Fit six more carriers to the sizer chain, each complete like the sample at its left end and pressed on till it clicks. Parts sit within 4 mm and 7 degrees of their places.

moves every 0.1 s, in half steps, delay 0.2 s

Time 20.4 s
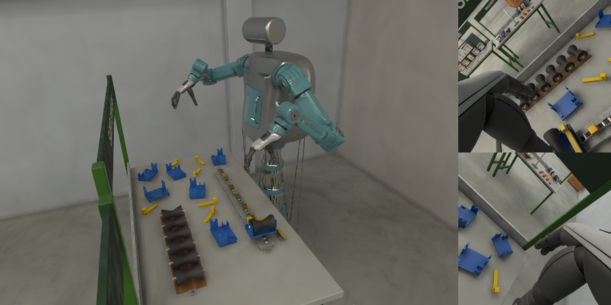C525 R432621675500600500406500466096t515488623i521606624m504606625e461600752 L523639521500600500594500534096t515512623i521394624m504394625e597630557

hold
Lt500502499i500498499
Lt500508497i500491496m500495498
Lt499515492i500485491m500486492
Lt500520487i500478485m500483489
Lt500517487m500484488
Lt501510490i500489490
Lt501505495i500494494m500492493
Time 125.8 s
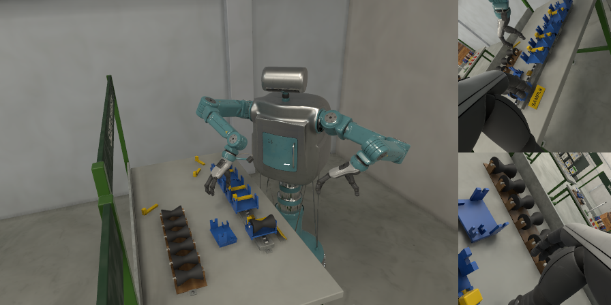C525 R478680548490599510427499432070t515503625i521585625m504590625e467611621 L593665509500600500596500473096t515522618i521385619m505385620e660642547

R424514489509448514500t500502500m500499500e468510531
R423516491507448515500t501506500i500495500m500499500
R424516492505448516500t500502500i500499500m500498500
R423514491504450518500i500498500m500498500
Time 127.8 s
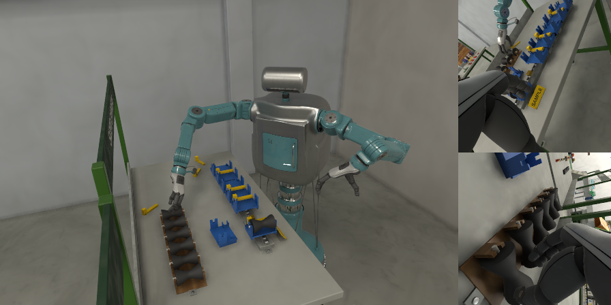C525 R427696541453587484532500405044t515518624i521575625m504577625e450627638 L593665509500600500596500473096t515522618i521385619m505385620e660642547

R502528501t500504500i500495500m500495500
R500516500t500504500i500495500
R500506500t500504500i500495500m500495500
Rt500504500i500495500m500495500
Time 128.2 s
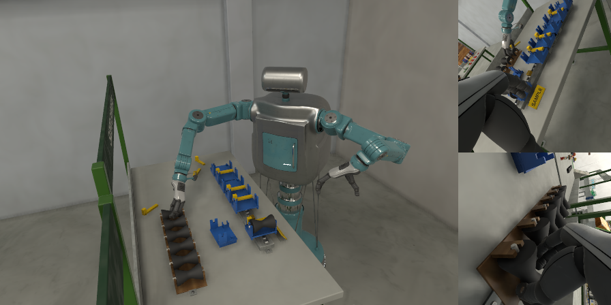C525 R427704541452587484532500405030t515524625i521568625m504570625e451632636 L593665509500600500596500473096t515522618i521385619m505385620e660642547

Rt500505500i500495500
Rt500500499i500494500m500500501
Rt500504499i500497499m500499500
Rt501511498i500494498m500497499
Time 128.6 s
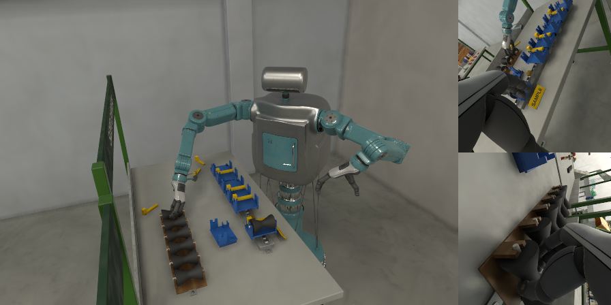C525 R427704541452587484532500405025t515526625i521564626m504567625e451632636 L593665509500600500596500473096t515522618i521385619m505385620e660642547

Rt501517496i499492497m500495498
Ri499491497m500495498
R500482500t501517496i499489497m500493498
R500448500
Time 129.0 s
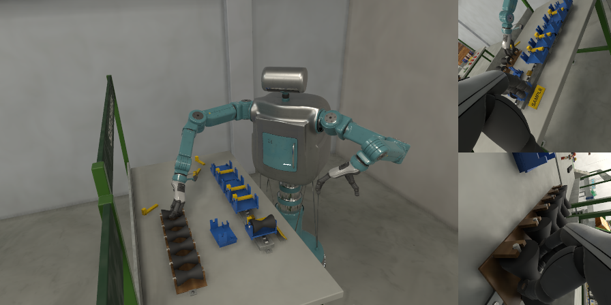C525 R427704541452587484532500405023t515527624i521564626m504566625e451632636 L593665509500600500596500473096t515522618i521385619m505385620e660642547

R518424506
R548422515e492432524
R580436523
R598450529
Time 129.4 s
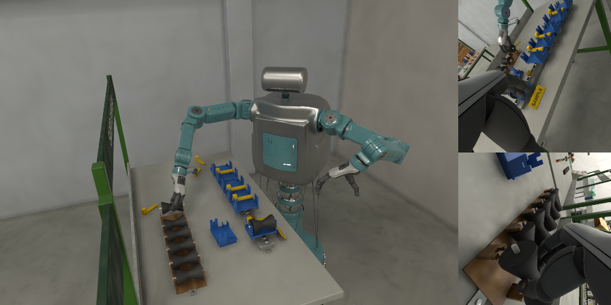C525 R430693542452586484532500405022t515528625i521564626m504566626e449627638 L593665509500600500596500473096t515522618i521385619m505385620e660642547

R607462533
R611466534
R613466532
R613468532e511470495 Le500502500
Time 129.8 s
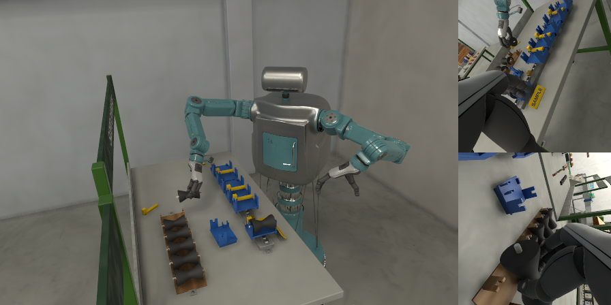C525 R450683548452586484532500405022t515528625i521564626m504566626e448616644 L593665509500600500596500473096t515522618i521385619m505385620e660642547

R613474535500502500500e516472485
R616484534e522476474
R616492534
R611498534
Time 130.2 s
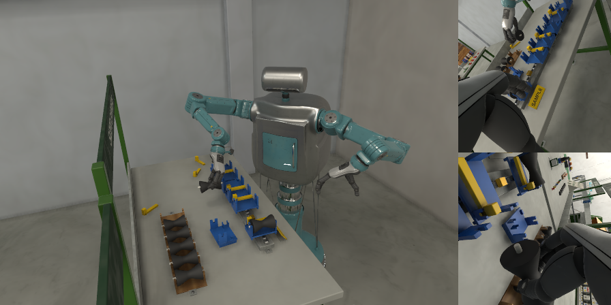C525 R477677556452586484531499405022t515528625i521564626m504566626e451609642 L593665509500600500596500473096t515522618i521385619m505385620e659642547

R604504531
R589512527
R561514517
R529508508
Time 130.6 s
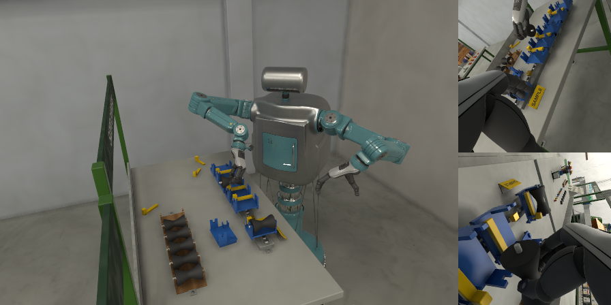C525 R496677562452586484531500405022t515528625i521564626m504566626e456608635 L593665509500600500596500473096t515522618i521385619m505385620e659642547

hold
hold
hold
R500506500499498502500e504496498
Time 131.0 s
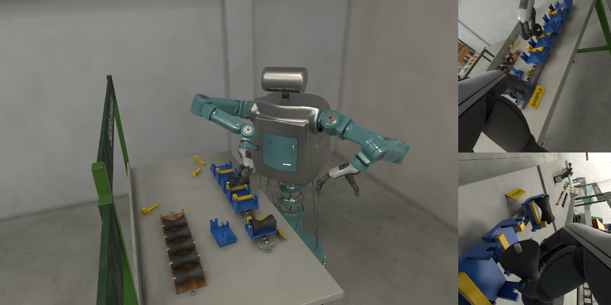C525 R502678564452586484531500405022t515528625i521564626m504566626e459609630 L593665509500600500596500473096t515522618i521385619m505385620e659642547

R500512503500496503500
R500516503500496503500
R500516500
R500524500
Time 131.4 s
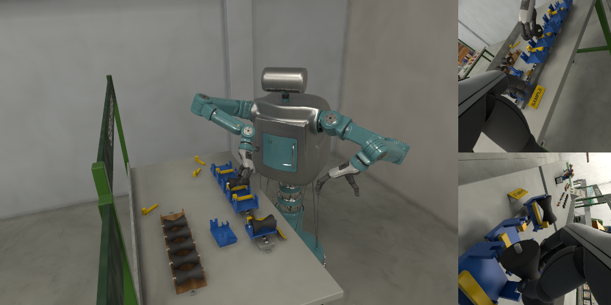C525 R502680564451586483532500405022t515528625i521564626m504566626e459609630 L593665509500600500596500473096t515522618i521385619m505385620e659643547

R500530500
R500530500
R500526500
R500520500
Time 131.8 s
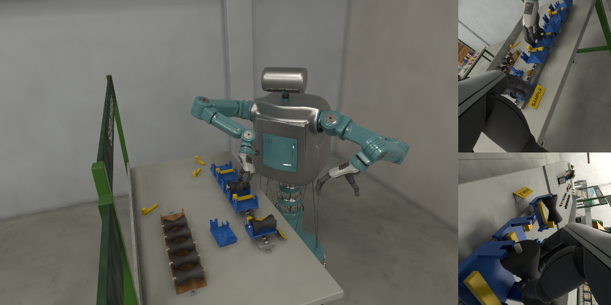C525 R502685564451585483533500406022t515528625i521564626m504566626e459612629 L593665509500600500596500473096t515522618i521385619m505385620e659643547

R500516500
R500512500
R500510500
hold
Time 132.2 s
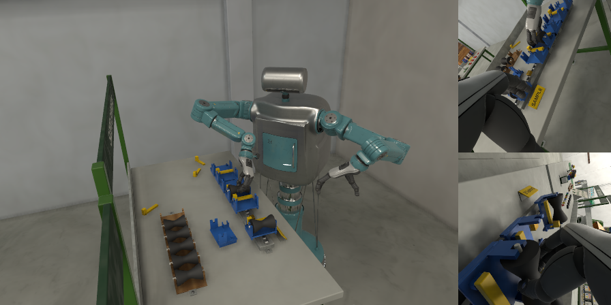C525 R502689564451585483533500406022t515528625i521564626m504566626e459616627 L593665509500600500596500473096t515522618i521385619m505385620e659643547

hold
R500500500
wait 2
Rt500508498i500494499m500497499
Rt500499500i500499500m500499500
Ri500501500m500501500
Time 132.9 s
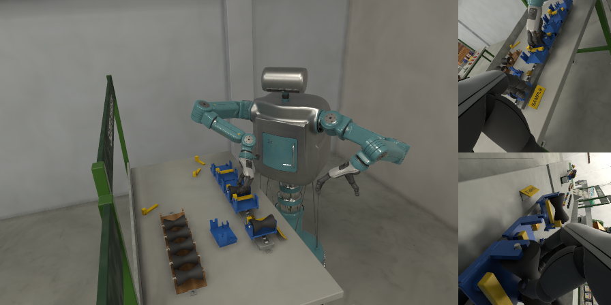C525 R502690564451585483533500406022t515528625i521564626m504566626e459617627 L593665509500600500596500473096t515522618i521385619m505385620e659643547

Rt500499500i500502500m500502500
Rt500499500i500503500m500503500
Rt500498500i500503500m500503500
Rt500494500i500507500m500506500
Rt500496499i500506499m500504499
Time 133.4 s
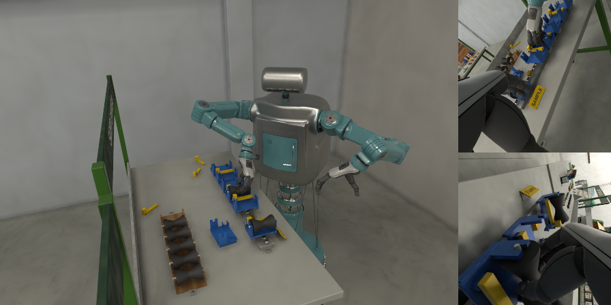C525 R502690564451585483533500406027t515525625i521566626m504568626e459617627 L593665509500600500596500473096t515522618i521385619m505385620e659643547

hold
hold
hold
Rm500499500
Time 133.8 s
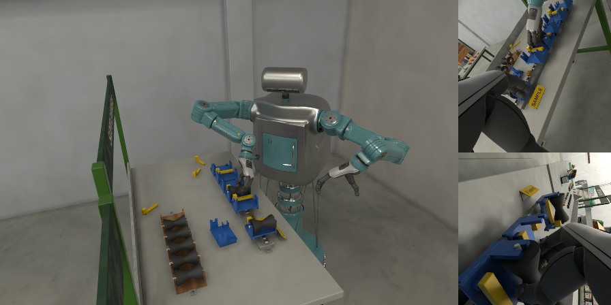C525 R502690564451585483533500406036t515521624i521572625m504573625e459617627 L593665509500600500596500473096t515522618i521385619m505385620e659643547

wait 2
R500468500
R500436500e500452517
R500420500e504440522
R502426501e505448521
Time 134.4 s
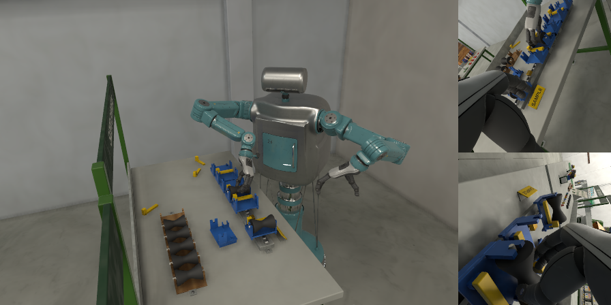C525 R501686564451585483533500406036t515521624i521573625m504572625e459615628 L593665509500600500596500473096t515522618i521385619m505385620e659643547

R500454500
hold
hold
R500500500
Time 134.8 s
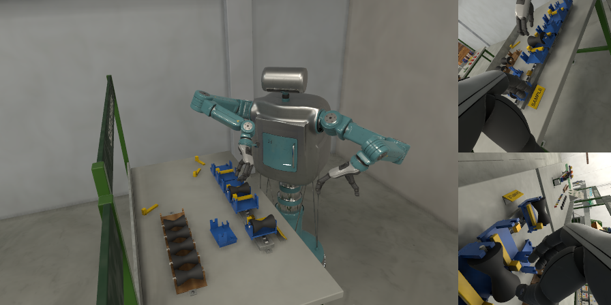C525 R502674564451585483533500406036t515521624i521573625m504572625e459605632 L593665509500600500596500473096t515522618i521385619m505385620e659643547

hold
B503503505
B511512518
B520523536
B528533551
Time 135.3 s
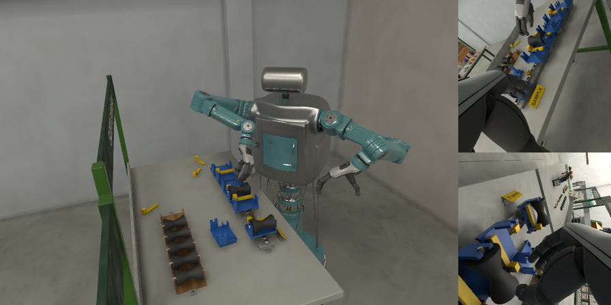C525 R503674562451585482534500406036t515521624i521573625m504572625e460605631 L595665508500600500597500474096t515522618i521385619m505385620e660643547

B532538558
B531537556
B526530546
B517520530
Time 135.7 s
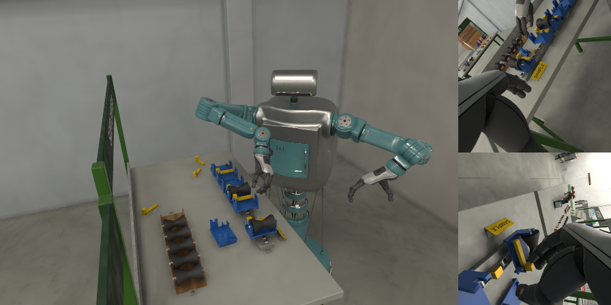C525 R523674533454585475548500412036t515521624i521573625m504572625e469605599 L623665494500600500599500490096t515522618i521385619m505385620e679643544

B506508512
hold
hold
hold
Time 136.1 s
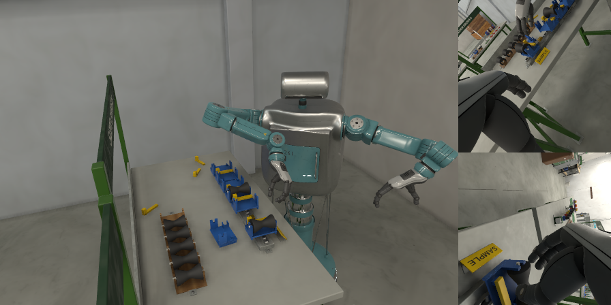C525 R536674520456585472554501416036t515521624i521573625m504572625e478605576 L638666489500600501600500497096t515522618i521385619m505385620e693643542

hold
hold
hold
hold
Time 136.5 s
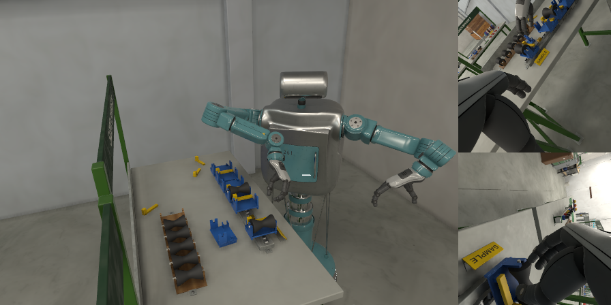C525 R535674521456585472554500416036t515521624i521573625m504572625e478605578 L637665490500600500600500497096t515522618i521385619m505385620e692643543

Rt500492502i501510500m500505501
Rt500473500i501531496m500522499
Rt500455492i500543490m500537495
Rt499453483i500545483m500549485
